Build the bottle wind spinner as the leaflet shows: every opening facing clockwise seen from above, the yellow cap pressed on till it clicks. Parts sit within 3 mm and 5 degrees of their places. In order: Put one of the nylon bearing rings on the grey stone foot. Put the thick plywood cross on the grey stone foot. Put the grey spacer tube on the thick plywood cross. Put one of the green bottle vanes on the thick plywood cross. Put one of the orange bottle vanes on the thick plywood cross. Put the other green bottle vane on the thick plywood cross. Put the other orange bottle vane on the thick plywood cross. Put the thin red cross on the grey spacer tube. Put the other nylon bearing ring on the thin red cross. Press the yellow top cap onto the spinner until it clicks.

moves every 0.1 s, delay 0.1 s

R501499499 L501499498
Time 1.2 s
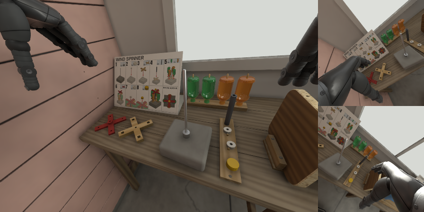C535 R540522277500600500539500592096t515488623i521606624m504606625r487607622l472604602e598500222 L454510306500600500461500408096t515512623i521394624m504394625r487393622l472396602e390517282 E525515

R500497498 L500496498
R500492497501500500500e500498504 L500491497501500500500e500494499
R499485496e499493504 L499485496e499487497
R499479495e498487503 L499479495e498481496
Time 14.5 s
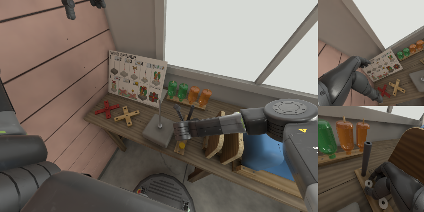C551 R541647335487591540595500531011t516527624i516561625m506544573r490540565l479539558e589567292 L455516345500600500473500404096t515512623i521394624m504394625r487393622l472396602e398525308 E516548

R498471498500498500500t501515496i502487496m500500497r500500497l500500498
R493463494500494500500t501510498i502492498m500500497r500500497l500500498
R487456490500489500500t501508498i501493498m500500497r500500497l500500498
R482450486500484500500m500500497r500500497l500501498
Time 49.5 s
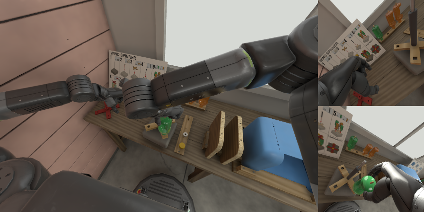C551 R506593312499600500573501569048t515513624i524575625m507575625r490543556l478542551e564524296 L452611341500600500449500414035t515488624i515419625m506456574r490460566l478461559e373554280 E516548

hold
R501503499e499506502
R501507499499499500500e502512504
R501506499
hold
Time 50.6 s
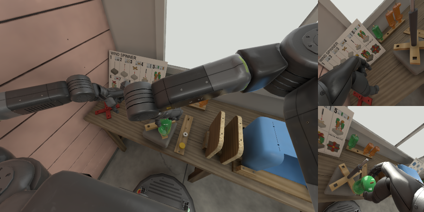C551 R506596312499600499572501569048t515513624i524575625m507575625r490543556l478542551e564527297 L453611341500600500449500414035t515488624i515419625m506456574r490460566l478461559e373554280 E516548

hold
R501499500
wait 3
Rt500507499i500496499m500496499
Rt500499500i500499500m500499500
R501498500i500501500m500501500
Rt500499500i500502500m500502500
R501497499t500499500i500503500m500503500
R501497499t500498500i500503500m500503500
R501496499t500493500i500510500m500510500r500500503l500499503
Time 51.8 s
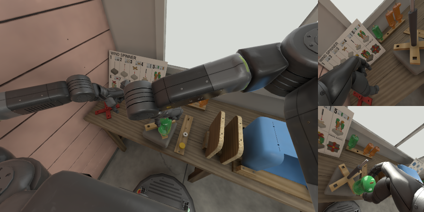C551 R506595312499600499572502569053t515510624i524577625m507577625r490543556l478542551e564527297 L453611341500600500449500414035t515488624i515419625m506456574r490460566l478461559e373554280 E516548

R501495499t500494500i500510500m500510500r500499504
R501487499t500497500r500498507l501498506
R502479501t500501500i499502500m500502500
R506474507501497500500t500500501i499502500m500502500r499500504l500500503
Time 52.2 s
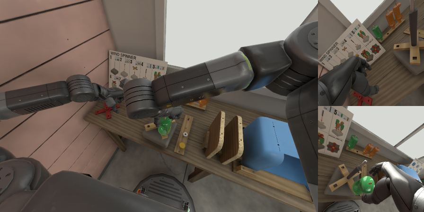C551 R507593312499600499572502569068t515504624i524587625m507587625r490542560l478540554e565526296 L453611341500600500449500414035t515488624i515419625m506456574r490460566l478461559e373554280 E516548

R512477515501494500500t500499500r500500502l500500502
R522485528500488500500t500499500r500500502l500500502e526482488
R530495539500484500500e536488487
R535502546500481500500r500500502e542501489
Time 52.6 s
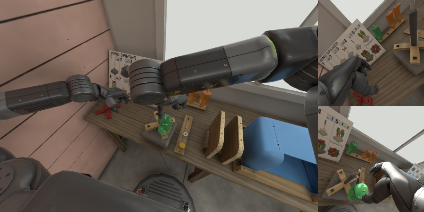C551 R511585318499600499566501575070t515504624i523589625m507589625r490541564l478540558e571521294 L453611341500600500449500414035t515488624i515419625m506456574r490460566l478461559e373554280 E516548

R536508547501480500500r500499501e543518493
R536512547501480500500e540522493
R535514546501480500500
R534514546501481501500
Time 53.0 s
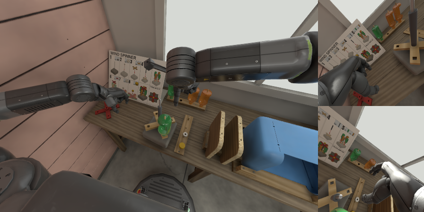C551 R524587336500600499544501590070t515504624i523589625m507589625r490540566l479539559e587524290 L452611341500600500449500414035t515488624i515419625m506456574r490460566l478461559e373554280 E516548

R535515546501481501500
R535515546501481500500
R536515546501480500500
R535515545501480500500
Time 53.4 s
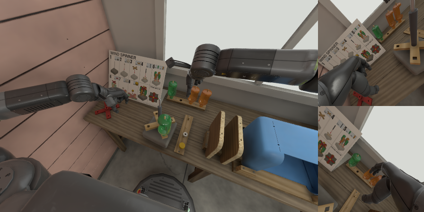C551 R537593355500600499520501598070t515504624i523589625m507589625r490540566l479539559e598532287 L452610341500600500449500414035t515488624i515419625m506456574r490460566l478461559e373553280 E516548

R534515545501481501500
R530516540501483501500
R525517532502486501500
R515519519502491500500
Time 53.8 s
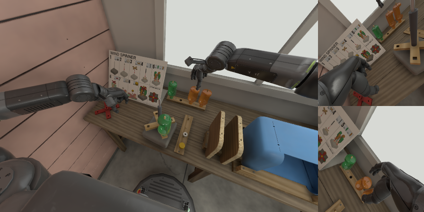C551 R550599372500600499494501600070t515504624i523589625m507589625r490540566l479539559e601540287 L452610341500600500449500414035t515488624i515419625m506456574r490460566l478461559e372553279 E516548

R507518509501496500500
R501512502
hold
hold
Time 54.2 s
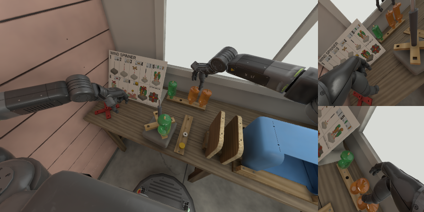C551 R554605378500600500486500599070t515504624i523589625m507589625r490540566l479539559e600546288 L452611340500600500449500414035t515488624i515419625m506456574r490460566l478461559e372553279 E516548

hold
hold
R501508498
R500517498
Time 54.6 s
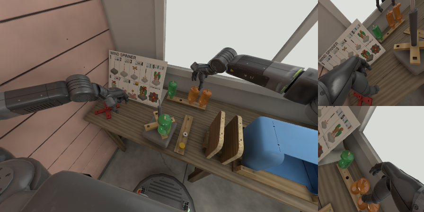C551 R554606378500600500486500599070t515504624i523589625m507589625r490540566l479539559e600546288 L452611340500600500449500414035t515488624i515419625m506456574r490460566l478461559e373553279 E516548

R500523497
R500521498t500503500i500497500m500497500
R501516498t500505500i500495500m500495500
R501509499t500505500
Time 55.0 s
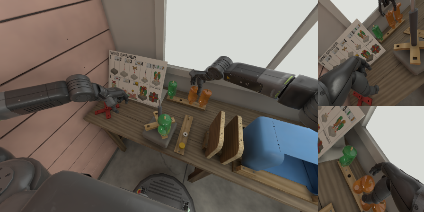C551 R553614377500600500486500599068t515505624i523588625m507588625r490540566l479539559e599550288 L452611340500600500449500414035t515488624i515419625m506456574r490460566l478461559e373553279 E516548

Rt500505500i500495500m500495500
Rt500504500i500495500m500495500
Rt500504500i500495500m500495500
Rt500504500i500495500m500495500
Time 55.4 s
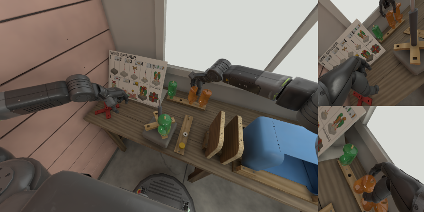C551 R554616377500600500486500599056t515511624i523581625m507581625r490540566l479539559e599551288 L452611340500600500449500414035t515488624i515419625m506456574r490460566l478461559e373553279 E516548

Rt500499500i500495500m500495500
Rt500502500i500499500m500499500
Rt500508499i500498499m500498499r500500499l500500499
Rt501516499i500497500m500496499r500500497l500500497
Rt501516498i500494499m499494498l501500497
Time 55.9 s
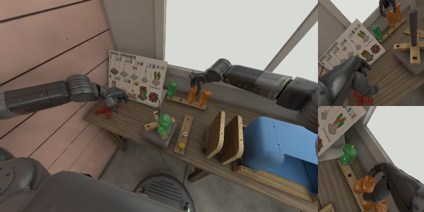C551 R554616377500600500486500599053t515511624i523579625m507579625r490540566l479539559e599551288 L452611340500600500449500414035t515488624i515419625m506456574r490460566l478461559e373553279 E516548

Rt501515498i499492499m499491498r500500497
Ri499491499r500500497l501501498
R500498498t501514498l500501498
Rr500500497l500500498
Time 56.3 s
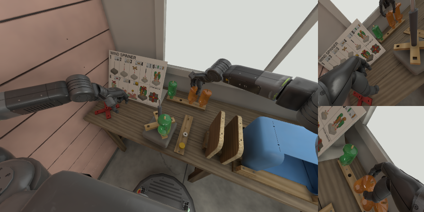C551 R554616377500600500486500599049t515514624i523578625m506578625r490540562l479540556e599551288 L452611340500600500449500414035t515488624i515419625m506456574r490460566l478461559e373553279 E516548

Rr500500497l500500498
hold
Rt500515498r500501498l500501498
hold
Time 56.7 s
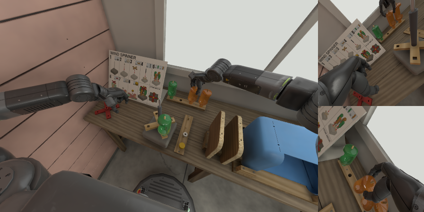C551 R553616377500600500486500599048t515514624i523577625m506577625r490540559l479540553e599551288 L452611340500600500449500414035t515488624i515419625m506456574r490460566l478461559e373553279 E516548

R501494499
R501484499r499501499l500501499
R499474496
R497470491500498500500
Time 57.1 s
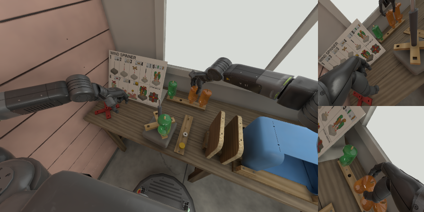C551 R553614377500600500486500599048t515514624i523577625m506577625r490541558l478541552e600550288 L452611340500600500449500414035t515488624i515419625m506456574r490460566l478461559e372553279 E516548

R492469480500495500500r500501499
R485472467500490500500
R476476457500487500500e516482486
R468480455500485500500e512483488
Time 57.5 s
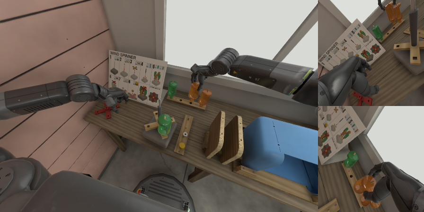C551 R550603370500600500480500598048t515514624i523577625m506577625r490542556l478542551e604544285 L452611340500600500449500414035t515488624i515419625m506456574r490460566l478461559e373553279 E516548

R463482456500485500500
R460483457499485501500
R460483456499485501500
R460483456499485500500
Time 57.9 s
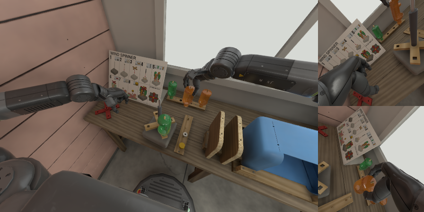C551 R536595354500600501461499592048t515514624i523577625m506577625r490542556l478542551e607538281 L452611341500600500449500414035t515488624i515419625m506456574r490460566l478461559e373554280 E516548

R461483457500486500500
R462484459500486500500
R469491466499488500500
R480501477499492500500
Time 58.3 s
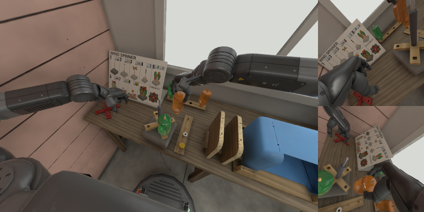C551 R521589337500600501444499583048t515514624i523577625m506577625r490542556l478542551e606534282 L452611341500600500449500414035t515488624i515419625m506456574r490460566l478461559e373554280 E516548

R490507488499496501500
R497506495
hold
hold
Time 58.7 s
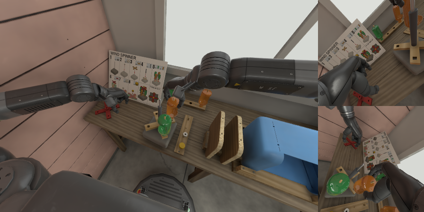C551 R515591331499600500438500578048t515514624i523577625m506577625r490542556l478542551e604535283 L452611341500600500449500414035t515488624i515419625m506456574r490460566l478461559e373554280 E516548

hold
R501500500499500500500
R501501501
R501503501498500499500e497498503
